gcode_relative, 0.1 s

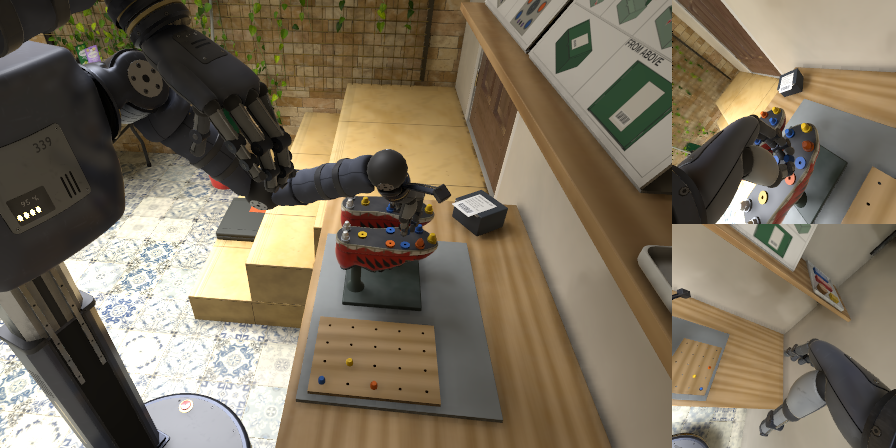R 438 55 613, 0 0 -100, 100 0 0, 96, tips 15 -12 123, 21 106 124, 4 106 125, -13 107 122, -28 104 102. L 524 473 252, 0 -1 -100, -9 -100 1, 7, tips 14 -34 124, 24 -56 126, 6 -57 125, -10 -42 58, -22 -41 52. Base. Camera 718 -269 843, -35 71 -61, 89 45 0

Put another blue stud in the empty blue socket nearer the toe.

T2 G91 G1 X0.1 Y0.2 Z-0.6 A0.0 B0.0 C0.0 S0.0
